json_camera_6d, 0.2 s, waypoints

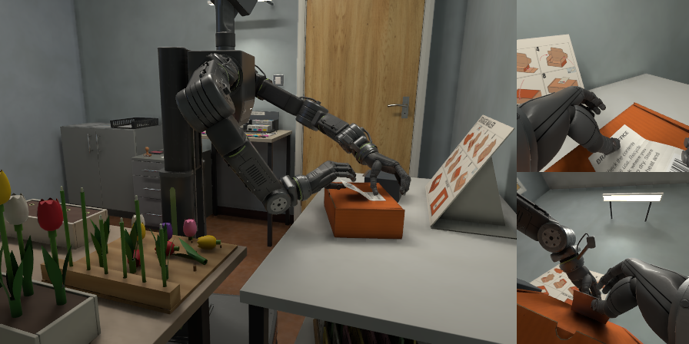R 227 21 980, 86 28 43, 43 -85 -29, 18, tips 12 24 104, 18 54 105, 3 55 106, -10 55 102, -23 57 92. L 338 47 976, -8 92 -40, -90 11 43, 52, tips 12 -7 104, 18 -72 105, 3 -72 105, -10 -72 102, -23 -75 92. Base. Camera 413, 0 -97 -23
{"right": {"position": [0.227, 0.021, 0.980], "rotation": [-0.286, -0.437, 0.853, 0.430, -0.854, -0.294], "gripper": 0.018, "thumb": [0.012, 0.024, 0.104], "index": [0.018, 0.054, 0.105], "middle": [0.003, 0.055, 0.106], "ring": [-0.010, 0.055, 0.102], "little": [-0.023, 0.057, 0.092]}, "left": {"position": [0.338, 0.047, 0.976], "rotation": [-0.439, -0.387, -0.811, -0.895, 0.113, 0.431], "gripper": 0.052, "thumb": [0.012, -0.007, 0.104], "index": [0.018, -0.072, 0.105], "middle": [0.003, -0.072, 0.105], "ring": [-0.010, -0.072, 0.102], "little": [-0.023, -0.075, 0.092]}, "base": [0.000, 0.000, 0.000]}

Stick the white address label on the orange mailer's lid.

{"right": {"position": [0.227, 0.021, 0.979], "rotation": [-0.285, -0.437, 0.853, 0.431, -0.853, -0.293], "gripper": 0.018, "thumb": [0.013, 0.025, 0.104], "index": [0.018, 0.054, 0.105], "middle": [0.003, 0.055, 0.106], "ring": [-0.010, 0.055, 0.102], "little": [-0.023, 0.056, 0.092]}, "left": {"position": [0.338, 0.051, 0.978], "rotation": [-0.438, -0.387, -0.812, -0.896, 0.114, 0.429], "gripper": 0.053, "thumb": [0.012, -0.006, 0.104], "index": [0.018, -0.072, 0.105], "middle": [0.004, -0.072, 0.105], "ring": [-0.010, -0.071, 0.102], "little": [-0.023, -0.074, 0.092]}, "base": [0.000, 0.000, 0.000]}
